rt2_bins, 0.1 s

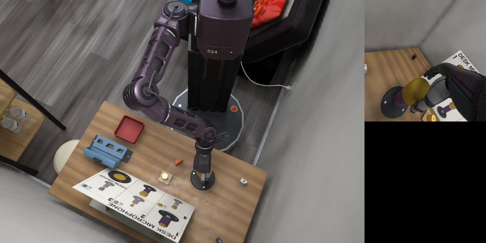R 507 -27 973, 0 0 -100, 100 0 0, 69, tips 13 0 106, 20 80 106, 5 83 105, -9 34 55, -18 33 50. Base. Camera 751 -81 2092, -36 -4 -93, -7 100 -2

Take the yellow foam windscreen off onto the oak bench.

0 128 128 125 128 128 128 85 128 139 128 128 123 129 128 123 128 128 128 128 128 128 127 128 128 128
